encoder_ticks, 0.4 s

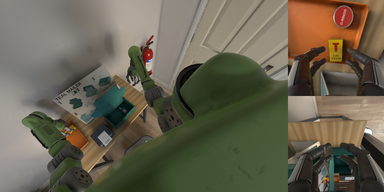R joints 15 2 60 46 74 -151 -141, 528 -270 180, -5 20 -98, -98 -22 0, 22, tips 18 -19 147, 18 18 147, -18 19 147, -18 -19 147. L joints 16 19 20 55 141 117 -38, 558 337 48, -1 0 -100, 96 29 -1, 55, tips 18 36 147, 18 -35 147, -18 -36 147, -18 36 147. Torso joints 841. Base. Camera 86 -40 820, 39 -30 -87, -61 -79 0
2220,2073,2735,2571,2890,334,444,22,18,-19,147,18,18,147,-18,19,147,-18,-19,147,2235,2266,2280,2674,3653,3375,1611,55,18,36,147,18,-35,147,-18,-36,147,-18,36,147,841,0,0,2048

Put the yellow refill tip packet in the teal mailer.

2220,2073,2736,2570,2890,334,444,22,18,-20,147,18,19,147,-18,19,147,-18,-19,147,2235,2287,2233,2648,3696,3292,1654,33,18,26,147,18,-26,147,-18,-25,147,-18,26,147,841,0,0,2048
